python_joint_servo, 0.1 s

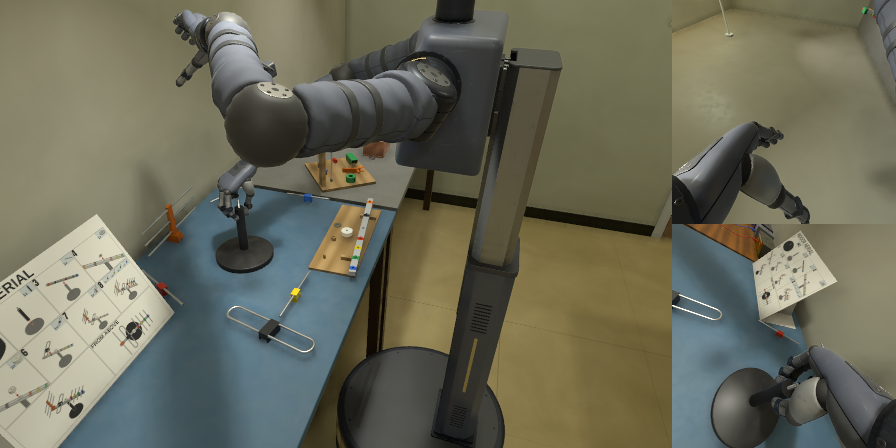R joints 65 15 -91 85 52 -46 23, 523 82 138, 0 -1 -100, 57 82 -1, 17, tips 15 29 124, 24 61 125, 6 61 125, -10 40 60, -21 39 55. L joints 117 70 -101 127 56 -26 10, 548 165 545, 79 -10 -61, -26 84 -48, 96, tips 15 12 123, 21 -106 124, 4 -106 125, -13 -107 122, -28 -104 102. Torso joints 831. Camera -51 993 792, 27 -79 -55, -95 -32 0
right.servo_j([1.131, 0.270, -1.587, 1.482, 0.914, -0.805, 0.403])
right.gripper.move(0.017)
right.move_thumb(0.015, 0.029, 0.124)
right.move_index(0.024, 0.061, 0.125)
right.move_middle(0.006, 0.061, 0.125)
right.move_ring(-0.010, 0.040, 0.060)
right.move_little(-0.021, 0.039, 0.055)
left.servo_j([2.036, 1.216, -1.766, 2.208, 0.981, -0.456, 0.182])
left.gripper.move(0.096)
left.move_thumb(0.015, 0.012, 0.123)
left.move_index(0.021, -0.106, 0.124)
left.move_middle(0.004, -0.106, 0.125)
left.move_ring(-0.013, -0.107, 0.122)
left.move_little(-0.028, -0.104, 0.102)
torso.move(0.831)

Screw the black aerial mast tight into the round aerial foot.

right.servo_j([1.047, 0.225, -1.519, 1.542, 0.571, -1.055, 0.906])
right.gripper.move(0.002)
right.move_thumb(0.017, 0.049, 0.118)
right.move_index(0.022, 0.052, 0.122)
right.move_middle(0.006, 0.051, 0.121)
right.move_ring(-0.010, 0.040, 0.058)
right.move_little(-0.021, 0.040, 0.053)
left.servo_j([2.036, 1.218, -1.767, 2.209, 0.981, -0.455, 0.180])
